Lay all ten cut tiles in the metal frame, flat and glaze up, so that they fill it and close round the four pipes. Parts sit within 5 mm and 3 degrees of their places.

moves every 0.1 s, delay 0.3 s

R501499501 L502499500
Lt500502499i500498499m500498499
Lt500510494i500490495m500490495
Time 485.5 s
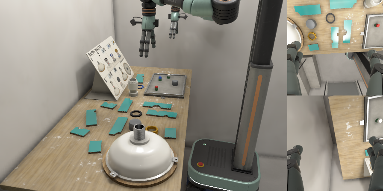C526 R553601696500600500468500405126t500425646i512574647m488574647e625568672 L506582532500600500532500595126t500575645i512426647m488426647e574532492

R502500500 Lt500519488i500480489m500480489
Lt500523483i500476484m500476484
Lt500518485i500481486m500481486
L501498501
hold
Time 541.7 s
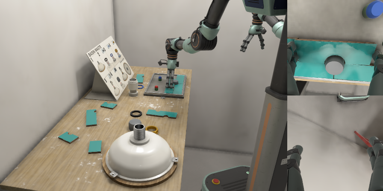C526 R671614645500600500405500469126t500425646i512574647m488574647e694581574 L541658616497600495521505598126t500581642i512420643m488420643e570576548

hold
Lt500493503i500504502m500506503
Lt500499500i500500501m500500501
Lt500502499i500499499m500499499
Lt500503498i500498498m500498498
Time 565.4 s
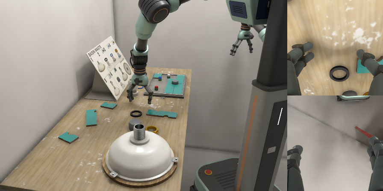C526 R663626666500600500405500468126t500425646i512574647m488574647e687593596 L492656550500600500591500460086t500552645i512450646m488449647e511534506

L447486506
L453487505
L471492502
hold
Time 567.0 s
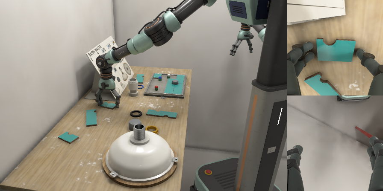C526 R663626667500600500405500468126t500425646i512574647m488574647e687593596 L453660552499600500592501460085t500552645i512450646m488449646e517561525

Lt500497500i500506500m500505500
Lt500496500m500505500
Lt500496500i500506500m500506500
Lt500496500i500506500m500506500
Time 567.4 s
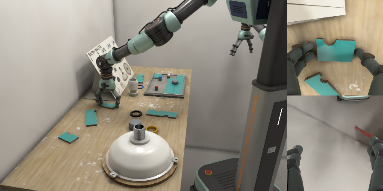C526 R663626667500600500405500468126t500425646i512574647m488574647e687593595 L453661552499600500592501460084t500552645i512451646m488451646e517561525

Li500506500m500506500
Lt500497500i500506500m500506500
Lt500497500
Lt500496500i500505500m500505500
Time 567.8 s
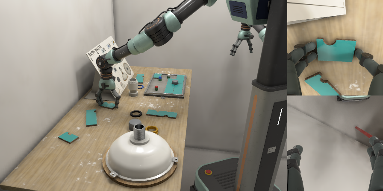C526 R663626667500600500405500468126t500425646i512574647m488574647e687593595 L453661551499600500592501460075t500548645i512456646m488456646e517561525

Lt500500501i500505500m500505500
Lt500499500i500500501m500501500
Lt500494500i500503500m500503500
Lt500488499i500507500m500507500
Lt500484498i500511499m500511499
L502499499t500486499
L503485499t500485499i500513499m500513499
L506467499t500486499
L518465501500494500500
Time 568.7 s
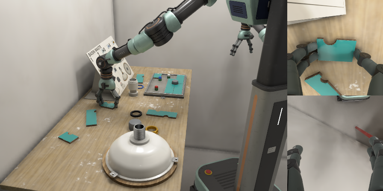C526 R663626667500600500405500468126t500425646i512574647m488574647e687593596 L453660551499600500592501460069t500545645i512459646m488459646e517561525

L535477503501487500500
L545490504501482499500
L553501506500477499500
L558511508500472499500
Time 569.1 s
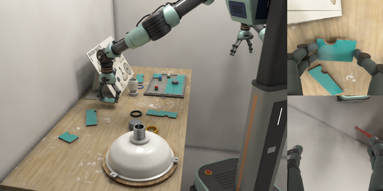C526 R662626667500600500405500468126t500425646i512574647m488574647e687593596 L455651551499600499593501463068t500545645i512459646m488459646e513551515

L558511514501470499500
L556505520501468499500
L551496530500467500500
L546488538500466500500
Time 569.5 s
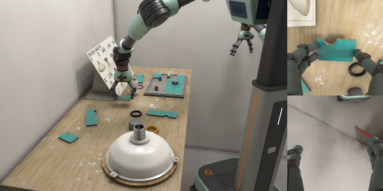C526 R663626667500600500405500468126t500425646i512574647m488574647e687593596 L479653555499600499600501498068t500545645i512460646m488460646e512539507

L542483545500466500500
L539482546500466499500
L540481548500465500500
L541480548500465500500
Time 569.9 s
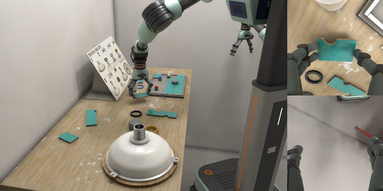C526 R663626666500600500405500468126t500425646i512574647m488574647e687593596 L499651568500600500590501544068t500545645i512460646m488460646e516548506

L542480549500466500500
L542481549500467500500
L540486550500471500500
L538492552500475500500
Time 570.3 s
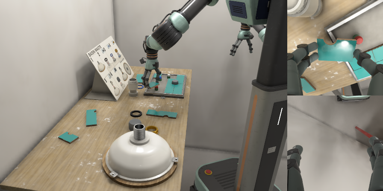C526 R663626667500600500405500468126t500425646i512574647m488574647e687593596 L513644585500600499564500577068t500545645i512460646m488460646e525564510

L535502555500484500500
L533510557500493500500
L530516558
L528518556500500500500
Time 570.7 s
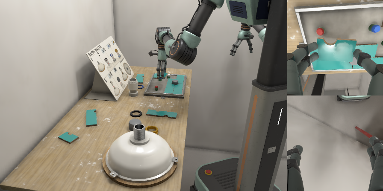C526 R663626667500600500405500468126t500425646i512574647m488574647e687593595 L529639607500600500527500596068t500545645i512460646m488460646e546586529

L525518552
L521515545
L514509530
L506503512
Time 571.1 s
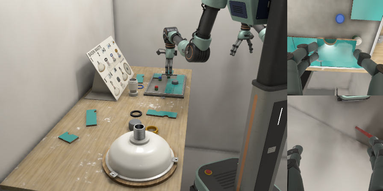C526 R663626667500600500405500468126t500425646i512574647m488574647e687593595 L541645631501600499520501598068t500545645i512460646m488460646e566593556

hold
hold
hold
hold
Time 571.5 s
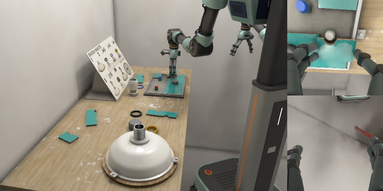C526 R663626667500600500405500468126t500425646i512574647m488574647e687593595 L547649644501600499520501598068t500545645i512460646m488460646e572590569

L501503499500500502500
L501506498501499502500
L502507498
L501505498500500501500
